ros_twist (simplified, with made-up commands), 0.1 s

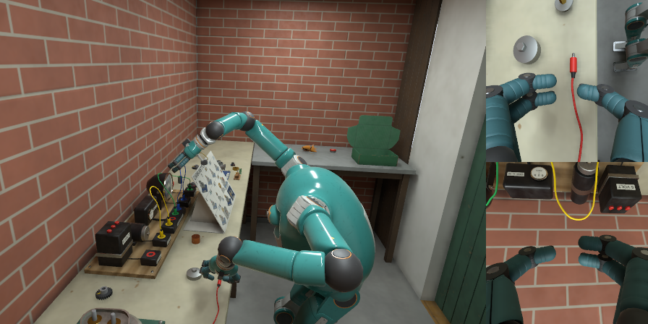R 594 -2 328, 74 7 -67, -11 99 -1, 26, tips 0 -22 130, 12 21 131, -12 21 131. L 352 310 59, 21 -52 -82, -96 3 -27, 23, tips 0 20 130, 12 -20 130, -12 -20 130. Base. Camera 232 1186 752, 6 -95 -31, -100 -7 4

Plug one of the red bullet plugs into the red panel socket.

right_twist: {linear: {x: 0.000, y: 0.000, z: 0.000}, angular: {x: 0.00, y: 0.00, z: 0.00}}
right_gripper: {position: 0.025}
right_thumb: {thumb_x: 0.000, thumb_y: 0.000, thumb_z: 0.000}
right_index: {index_x: 0.000, index_y: 0.000, index_z: 0.000}
right_middle: {middle_x: 0.000, middle_y: 0.000, middle_z: 0.000}
left_twist: {linear: {x: 0.005, y: 0.008, z: -0.009}, angular: {x: -0.07, y: 0.07, z: 0.02}}
left_gripper: {position: 0.023}
left_thumb: {thumb_x: 0.000, thumb_y: 0.000, thumb_z: 0.000}
left_index: {index_x: 0.000, index_y: 0.000, index_z: 0.000}
left_middle: {middle_x: 0.000, middle_y: 0.000, middle_z: 0.000}
cmd_vel: {linear: {x: 0.000, y: 0.000}, angular: {z: 0.00}}
